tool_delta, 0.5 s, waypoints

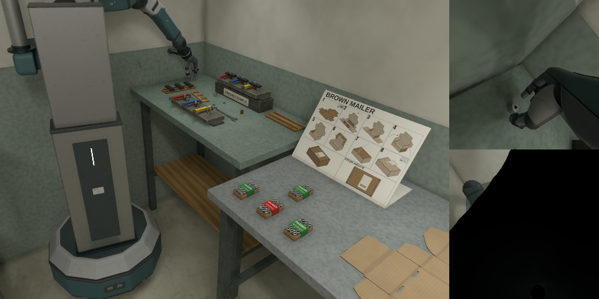R -167 647 2008, 1 100 -1, 60 0 80, 24, tips 15 20 124, 15 74 126, 7 44 74. Base. Camera 1536, 2 50 87, 100 -4 0

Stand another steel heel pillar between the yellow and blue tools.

R500500518500500500489t500506500i501490499m500500500 B500500500
